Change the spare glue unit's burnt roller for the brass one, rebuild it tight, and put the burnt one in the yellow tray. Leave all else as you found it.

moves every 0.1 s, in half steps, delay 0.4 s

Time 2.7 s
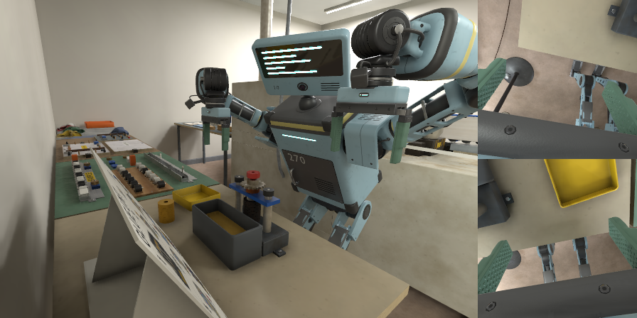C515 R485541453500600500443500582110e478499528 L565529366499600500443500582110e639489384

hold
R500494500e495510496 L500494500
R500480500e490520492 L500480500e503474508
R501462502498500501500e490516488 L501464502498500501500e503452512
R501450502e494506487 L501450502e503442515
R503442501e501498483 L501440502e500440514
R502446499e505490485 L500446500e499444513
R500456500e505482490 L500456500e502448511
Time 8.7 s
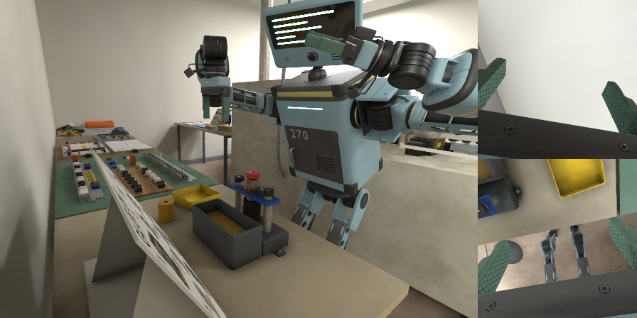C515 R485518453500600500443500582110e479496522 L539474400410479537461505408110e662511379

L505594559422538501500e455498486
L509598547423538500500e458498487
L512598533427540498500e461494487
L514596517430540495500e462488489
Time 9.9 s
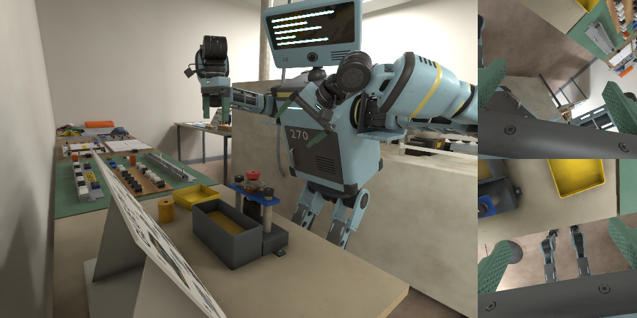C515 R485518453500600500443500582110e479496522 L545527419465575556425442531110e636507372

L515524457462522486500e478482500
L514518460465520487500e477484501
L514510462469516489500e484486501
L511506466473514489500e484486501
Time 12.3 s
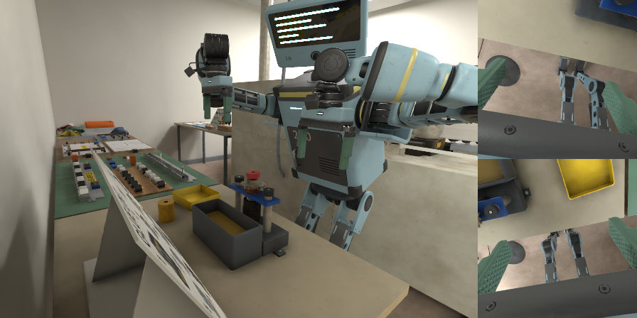C515 R488518441500600500443500582110e482496511 L557539386500600500442500582110e628499361

B513533501
B512530501
B511526501
B509522501
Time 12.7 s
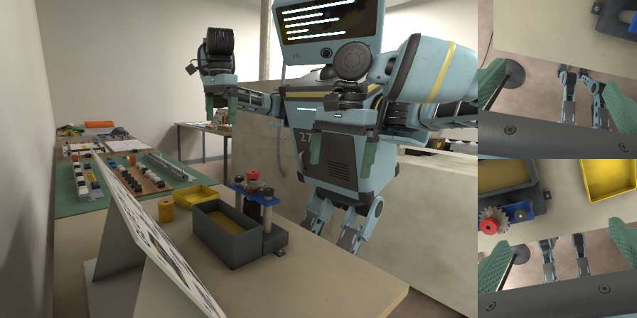C515 R491518427500600500442500582110e486496494 L561539372500600500442500581110e633499345

B506517501
B504511501
hold
hold
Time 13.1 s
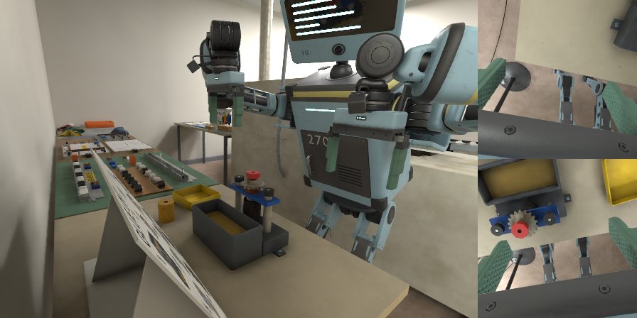C515 R495518412500600500442500582110e489496481 L564539357500600500442500581110e636499333

hold
hold
hold
hold
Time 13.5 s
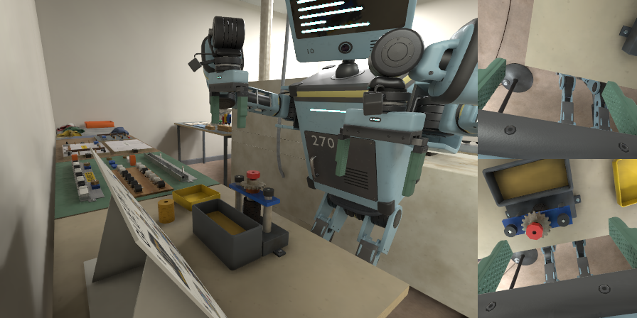C515 R496518409499600500442500581110e490496478 L566539354500600500441500581110e637499330

hold
hold
E491503
E468510
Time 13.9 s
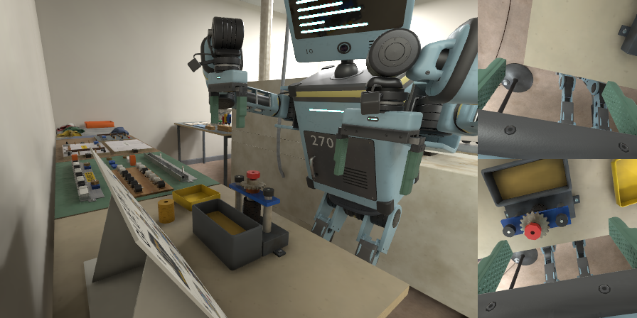C515 R496518409500600500442500581110e489496478 L566539354500600500441500581110e637499330

E440518
E421524
E424523
E448516
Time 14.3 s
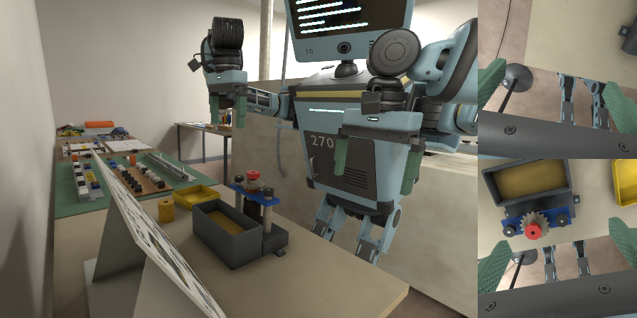C515 R496518409500600500442500581110e489496478 L566539354500600500441500581110e637499330

hold
hold
hold
hold
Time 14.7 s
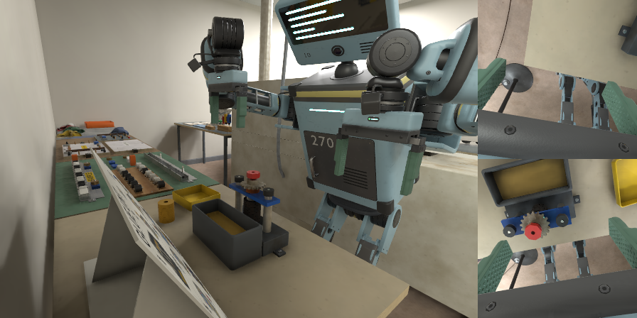C515 R496518409500600500442500581110e489496478 L565539354500600500441500581110e637499330

hold
hold
R516508495e502492497
R538518488e504488498
R557542482e505482496
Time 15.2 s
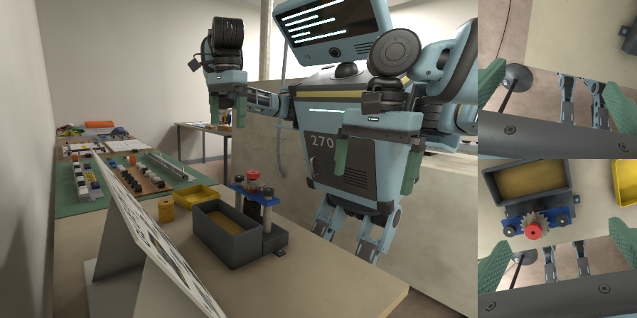C515 R496518409500600500442500581110e489496478 L566539354500600500441500581110e637499330

R567564479500498500500e505484496
R566572481e507484493
R559566483500500497500e508498486
R544548487500500497500e506508485
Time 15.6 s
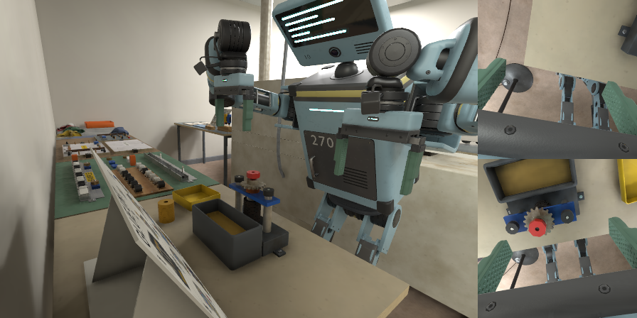C515 R503523407499600500442500581110e490494478 L565539354500600500441500581110e637498330

R529532491
R514512495
hold
hold
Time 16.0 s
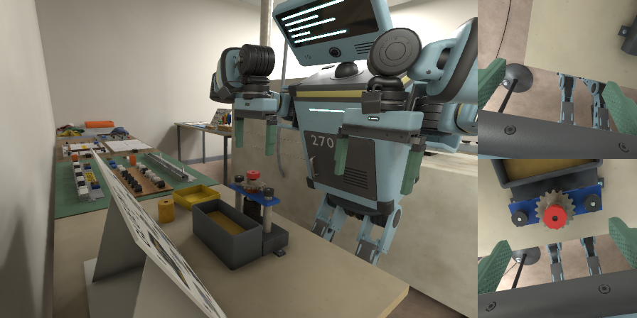C515 R516537403500600500441500581110e492493475 L566539354500600500441500581110e637499330

hold
R494512501500548500460
R489526502500598500460
R483544503500616500460
R482554501500616500460e494514505
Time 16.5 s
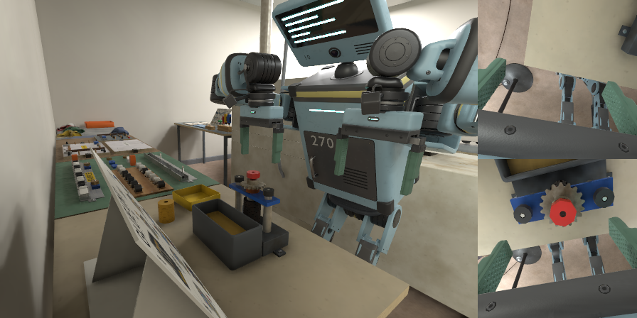C515 R517538403500600500441500581110e492494475 L565539354500600500441500581110e637499330

R489550502501606498500e495508506
R497536500500586500500
R500520500500550500500
R500506500500518500500
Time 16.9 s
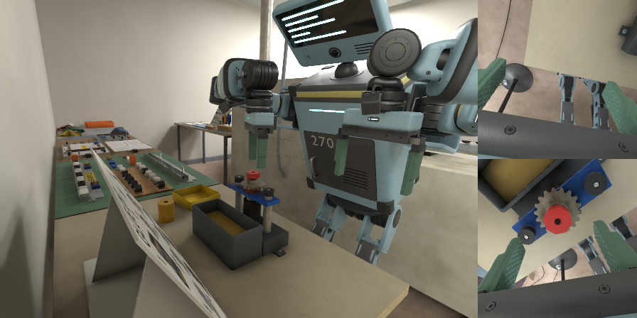C515 R514545403500600500505500600064e491497476 L566539354500600500441500581110e637499330

R500500500
hold
R500500500500500500476
hold
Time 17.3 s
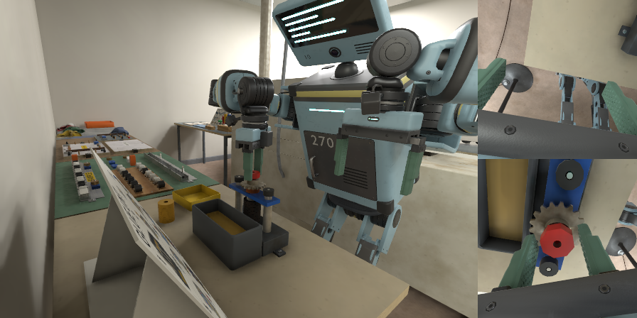C515 R514552403500600500554500584046e490498476 L566539354500600500441500581110e637499330

hold
hold
R500500500500492500500
R500500500500452500500
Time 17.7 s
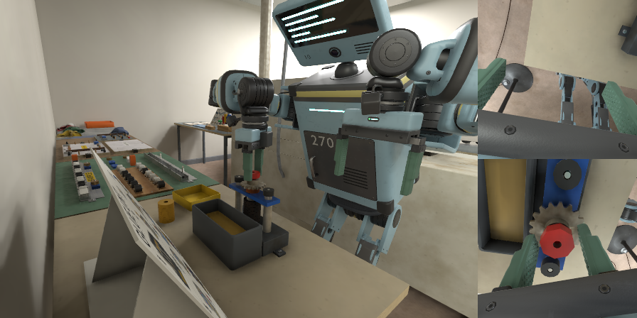C515 R514552403500600500554500584033e490498476 L566539354500600500441500581110e637498330

R500500500500412500500
R500500500500392500500
R500500500500388500500e500504500
R500500500500388500500
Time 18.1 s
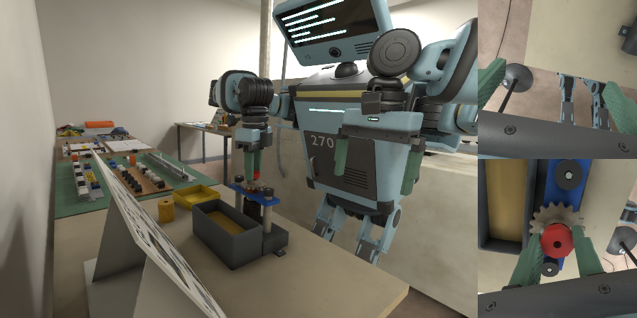C515 R514552403500600500542500591032e490498476 L566539354500600500441500581110e637498330

R500500500500388500500
R500500500498388499500e498508499
R500500500498388499500
R500500500498388499500
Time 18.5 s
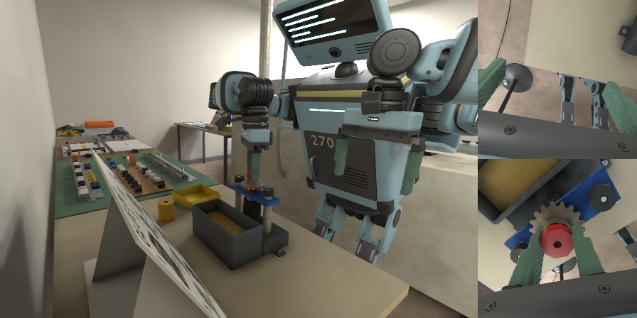C515 R514552403500600500453500588032e490500476 L566539354500600500441500581110e637498330

R500500500498386499500e499504502
R500500500498386499500
R500500500498388499500
R500498500498388499500e499506502
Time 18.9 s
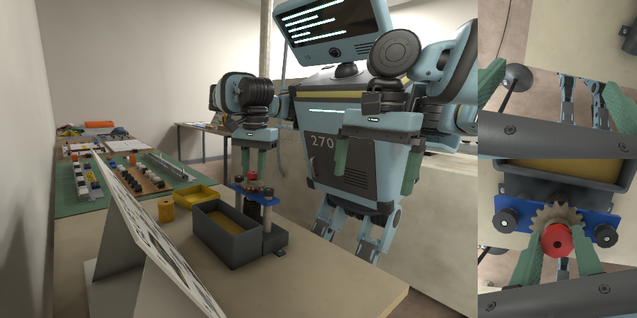C515 R514552403500600500406500535032e490502476 L566539354500600500441500581110e637499330

R500498500498388499500
R500498500498388499500
R500498500498388499500e499504502
R500498500500388497500
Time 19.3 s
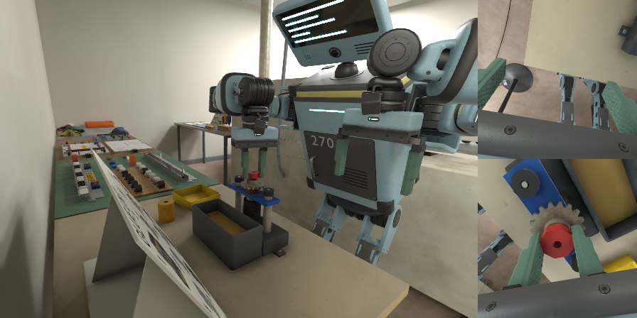C515 R514552403499600500417500444032e490503475 L565539354500600500441500581110e637499330

R500498500500388497500
R500498500500388497500e499502502
R500498500500388497500
R500498500500388497500
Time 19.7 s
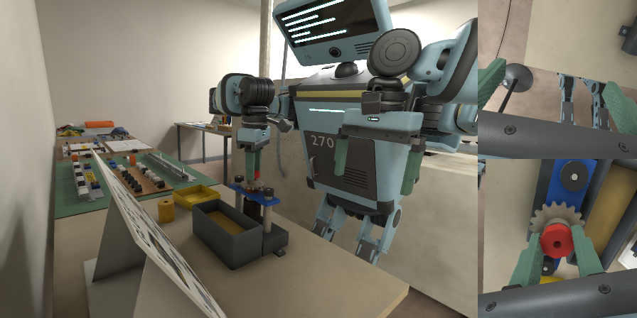C515 R514552403499600500485500401032e490504475 L566539354500600500441500581110e637498330

R500498500501386498500e500504500
R500498500501386498500
R500498500501388498500
R500498500501388498500e500500500
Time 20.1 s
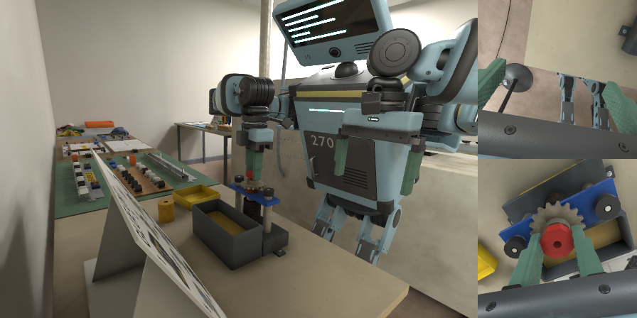C515 R514552403499600500563500423032e490505476 L566539354500600500441500581110e637499330

R500498500500396500510
R500498500500434500500
hold
R500502500501496498500
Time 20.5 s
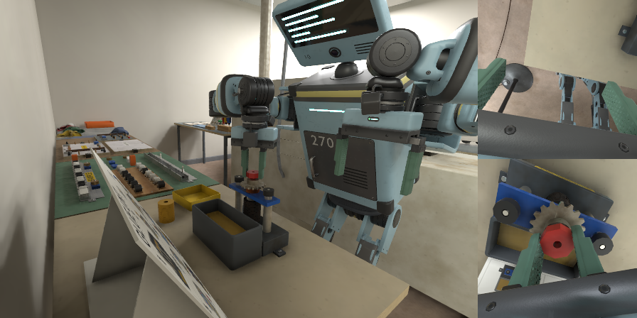C515 R514552403500600500600500495032e490506476 L565539354500600500441500581110e637499330

R500502500501508498500
R500500500500548500500
R502500501502590501500e500494500
R502500501502608501500
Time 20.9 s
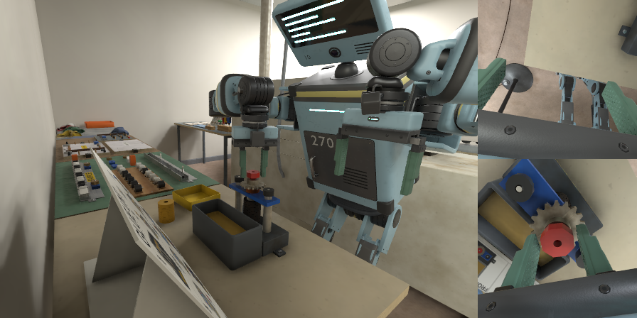C515 R514551403500600500599500515042e490506475 L566539354500600500441500581110e637499330

R500500500500612500500
R500500500500614500500e500494503
R500500500500614500500
R500498500500614500500
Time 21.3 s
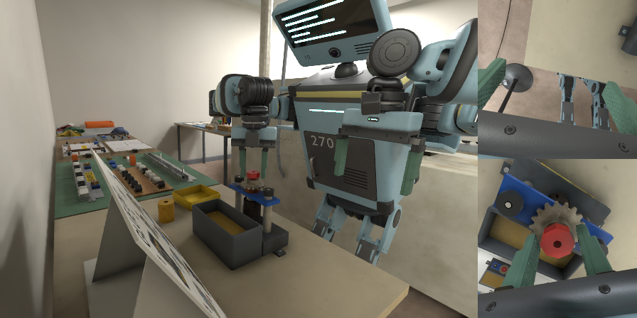C515 R514551403500600500587500452042e490505475 L566539354500600500441500581110e637499330

R500502500501614498500e500496500
R498500499500614500500
R500500500500614500500
R502502501501612498500e500494500
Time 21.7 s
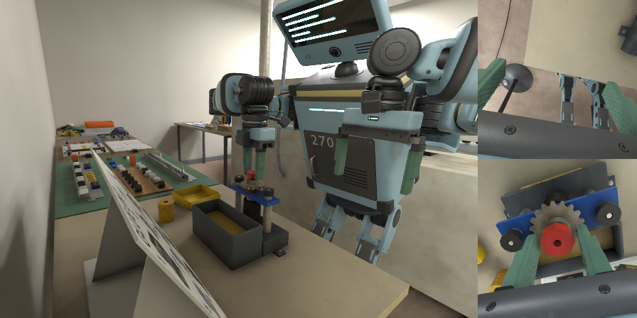C515 R514552403500600500532500405042e490505476 L566539354500600500441500581110e637498330

R500500500501612498500
R498498499502614501500
R500500500502614501500
R500500500500614500500e500492500
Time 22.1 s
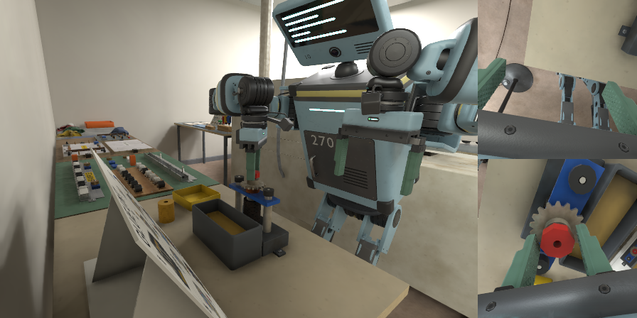C515 R514552403500600500450500413042e490504476 L565539354500600500441500581110e637498330

R500500500500614500500
R500498500500614500500
R502500501501614498500e500488503
R500500500501614498500
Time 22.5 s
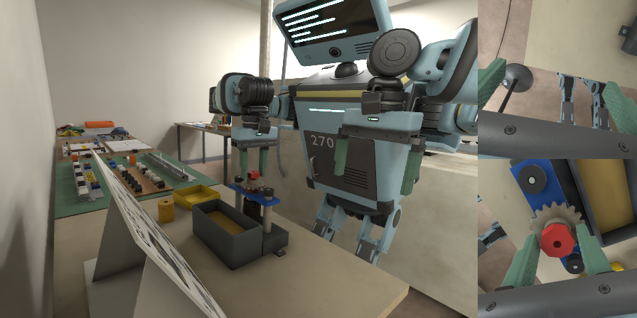C515 R514552403500600500402500480042e490503476 L565539354500600500441500581110e637499330

R498500499500612500500
R500502500500612500500
R500500500500614500500e500488503
R500500500500614500500
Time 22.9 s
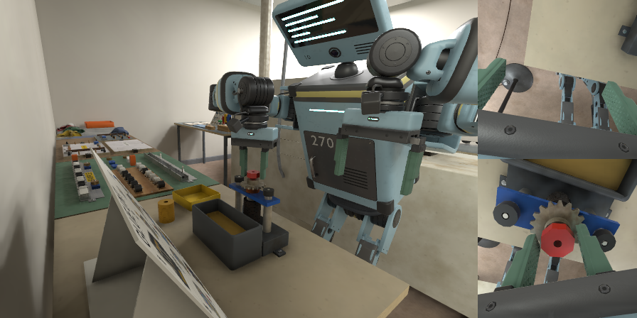C515 R514551403500600500420500560042e490501476 L566539354500600500441500581110e637498330

R500498500500614500500
R502500501501614498500
R500500500501606498500e500490503
R499500502500566500500
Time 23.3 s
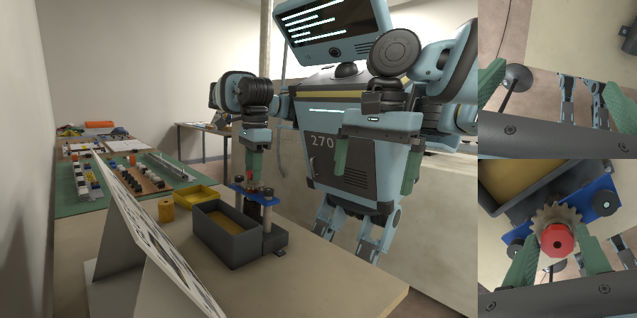C515 R514552403500600500503500600042e490499476 L566539354500600500441500581110e637498330

R500500500500524500500
hold
hold
R500500500500500500480
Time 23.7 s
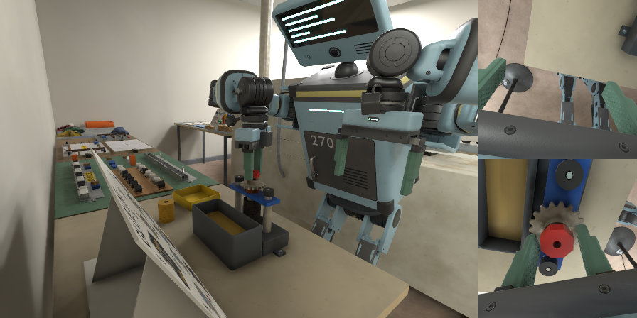C515 R514551403500600500560500580042e490497476 L565539354500600500441500581110e637499330

hold
hold
hold
R500500500500492500500
R500500500500452500500
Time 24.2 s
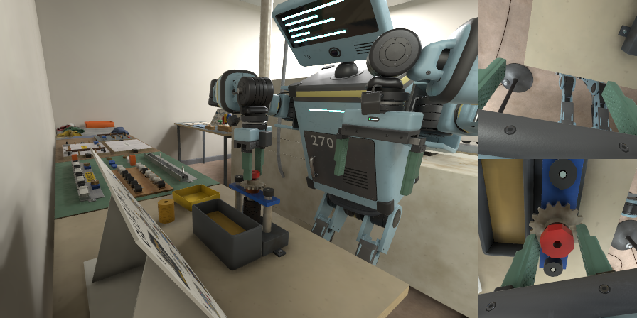C515 R514552403501600500560500580035e490498476 L565539354500600500441500581110e637499330

R500500500500410500500
R500500500499390502500e499504502
R500498500499386502500
R500498500500386500500
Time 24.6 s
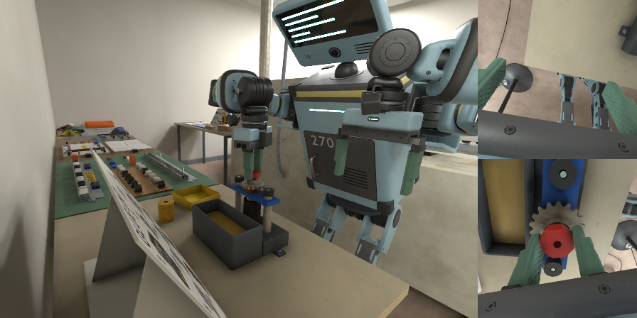C515 R514552403501600500548500588033e490498476 L566539354500600500441500581110e637499330

R500498500498386499500
R500498500498388499500e499504502
R500498500498386499500
R500498500498386499500
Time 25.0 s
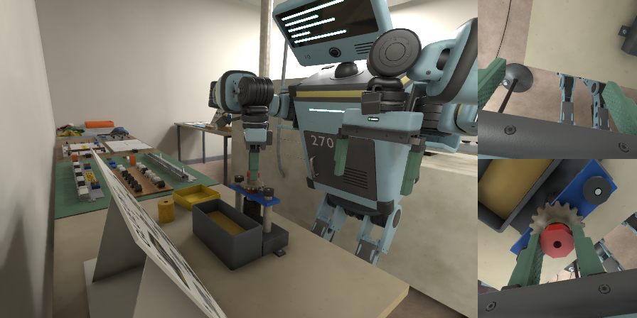C515 R514552403500600500477500597033e490500476 L565539354500600500441500581110e637499330

R500498500498386499500e499506502
R500498500498386499500
R500498500498386499500
R500498500500386500500e499502502
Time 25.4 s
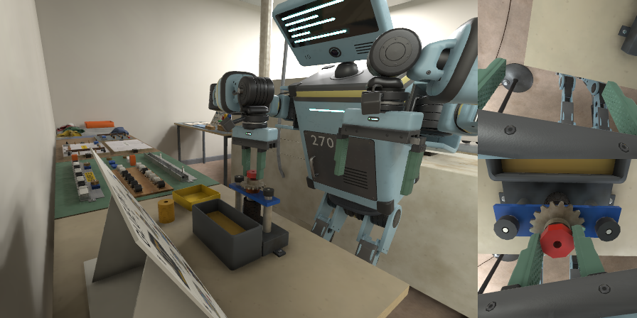C515 R514552403500600500412500548033e490502476 L566539354500600500441500581110e637498330

R500498500500386500500
R500498500500388500500
R500498500500386500500
R500498500500386500500e500500500
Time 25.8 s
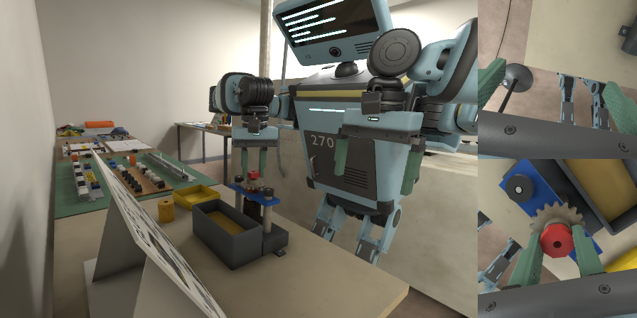C515 R514552403500600500406500466033e490503476 L565539354500600500441500581110e637498330

R500498500500386500500
R500498500498386499500
R500498500498386499500e499502502
R500498500498386499500
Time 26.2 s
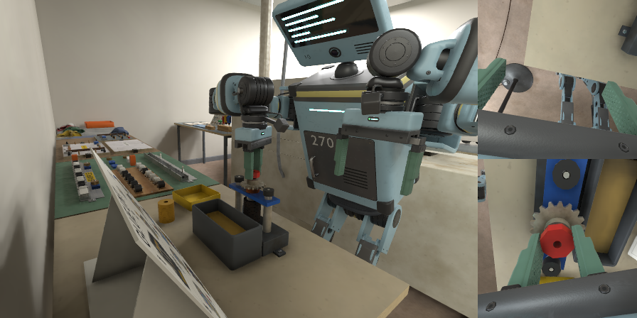C515 R514551403500600500463500407033e490504475 L565539354500600500441500581110e637499330

R500498500498386499500
R500498500498386499500e499502502
R500498500498388499500
R500498500498388499500
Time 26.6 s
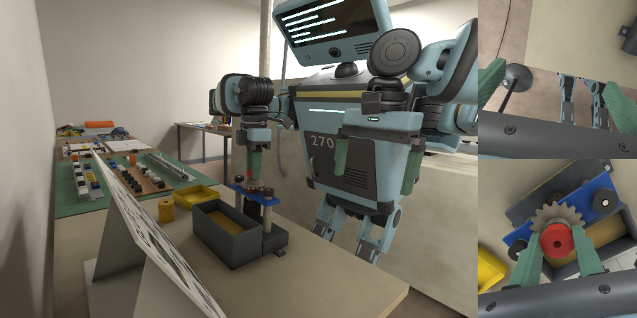C515 R514551403500600501545501411033e490505475 L565539354500600500441500581110e637499330

R500498500498394499510e499502502
R500498500498432499509
hold
R500502500501496498500
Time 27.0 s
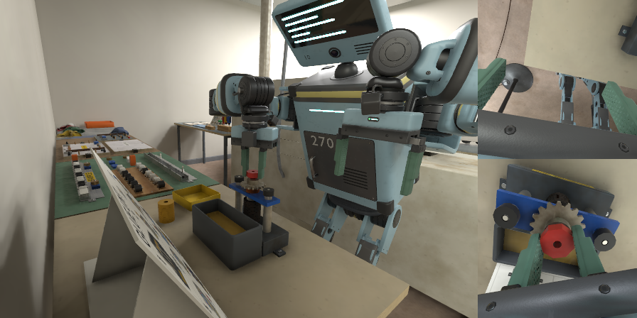C515 R514551403500600500599501484033e490506475 L565539354500600500441500581110e637499330

R500502500501508498500
R500500500500548500500
R500500500500590500500
R500500500500610500500e501494498
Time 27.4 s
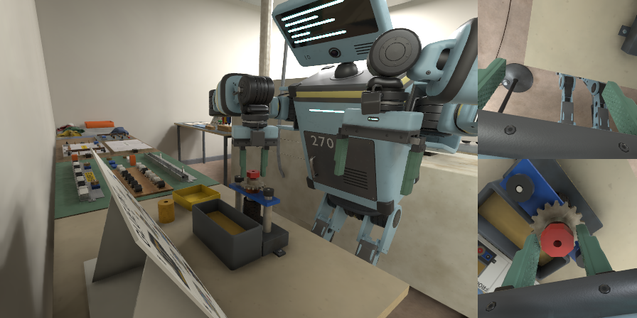C515 R514551403500600500599500514042e490506475 L566539354500600500441500581110e637499330

R500500500500612500500
R500498500500612500500
R500502500501614498500e500494500
R500500500503614500500
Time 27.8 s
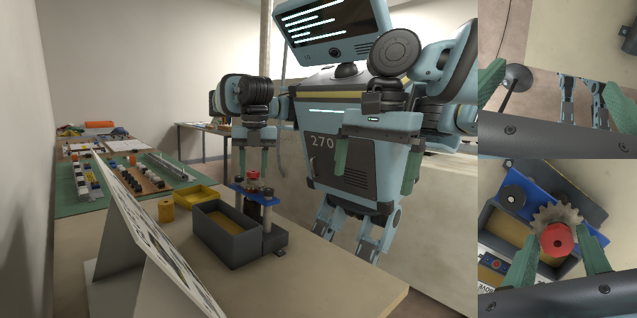C515 R514551403500600500592500461042e490506475 L566539354500600500441500581110e637499330

R500500500502614501500
R502500501500614500500
R502500501500614500500e499492504
R500500500500614500500
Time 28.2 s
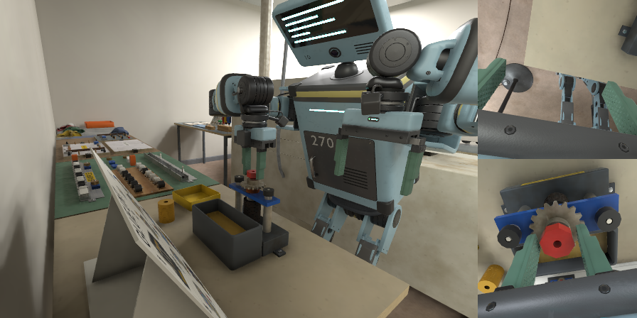C515 R513551403500600500532500405042e490504476 L565539354500600500441500581110e637499330

R498500499500614500500
R500500500501614498500
R500498500501612498500e500490500
R500500500502612501500
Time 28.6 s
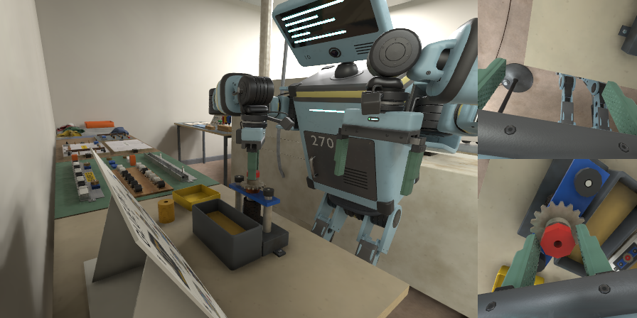C515 R514551403500600500459500409042e490503476 L565539354500600500441500581110e637498330

R500500500502614501500
R500500500500614500500
R500500500500614500500e500490503
R500500500500614500500
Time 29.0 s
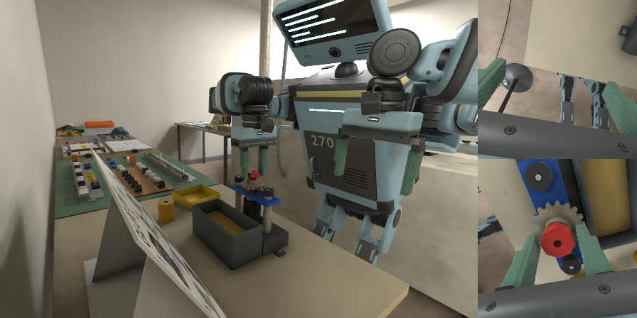C515 R514551403500600500405500470042e490502476 L565539354500600500441500581110e637499330

R500498500500614500500
R500502500501612498500e500492503
R500500500500612500500
R500500500500614500500
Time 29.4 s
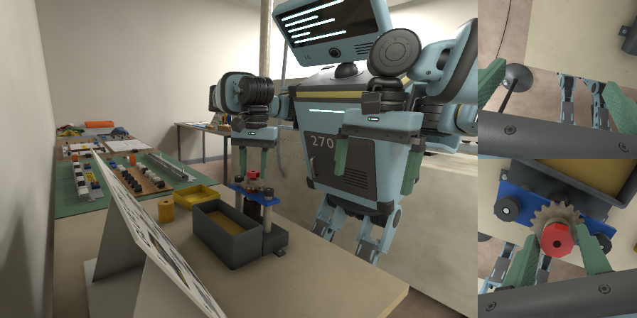C515 R514551403500600500420500560042e490501476 L565539354500600500441500581110e637499330

R502502501500614500500
R500500500500614500500e500486503
R500498500500606500500
R500498500500566500500
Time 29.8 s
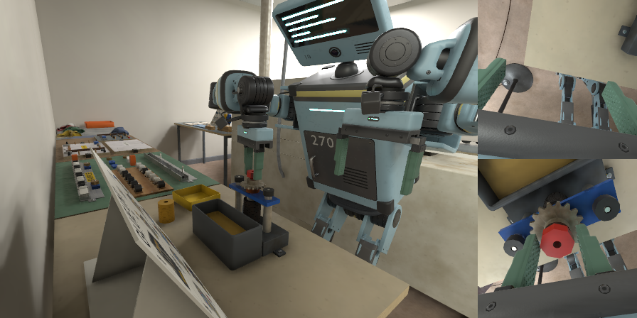C515 R514551403500600500481500598042e490499476 L565539354500600500441500581110e637498330

R500500500500524500500
hold
hold
R500500500500500500480
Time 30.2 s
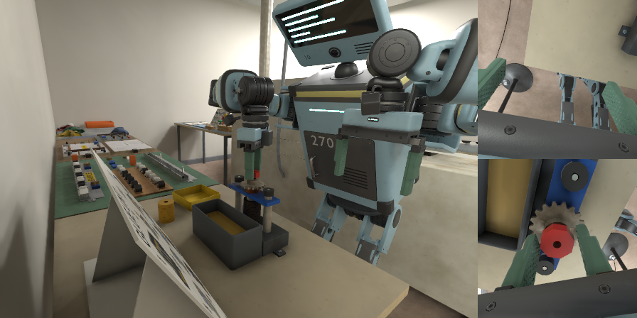C515 R514551403500600500556500583042e490497476 L566539354500600500441500581110e637499330

hold
hold
hold
R500500500500492500500
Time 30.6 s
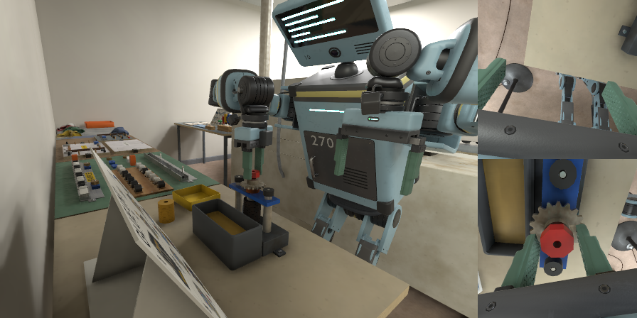C515 R514551403500600500560500580035e490497476 L566539354500600500441500581110e637499330

R500500500500452500500
R500500500500410500500
R500500500500390500500e499504502
R500500500500386500500
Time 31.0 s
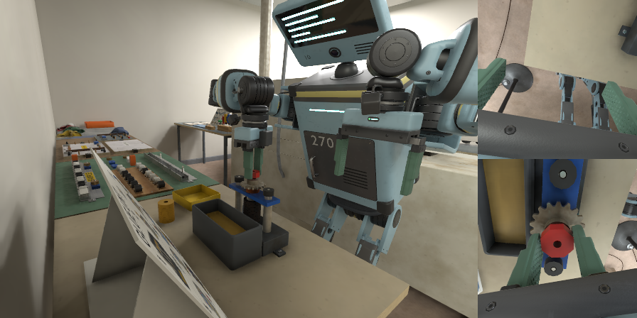C515 R514551403500600500555500584034e490497476 L566539354500600500441500581110e637499330

R500500500500386500500
R500500500500386500500
R500500500498386499500e499506502
R500500500498386499500
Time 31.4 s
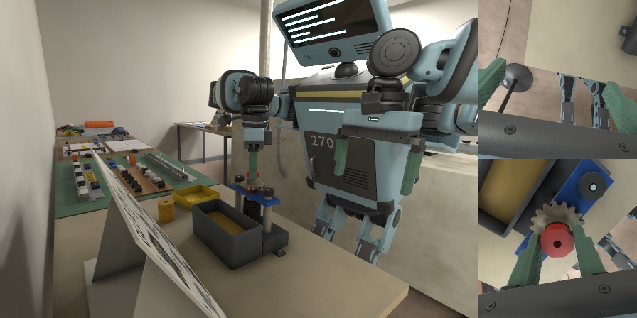C515 R514551403500600500478500597034e490499476 L566539354500600500441500581110e637499330

R500500500500386500500
R500500500500386500500e499504502
R500500500498388499500
R500500500500388500500
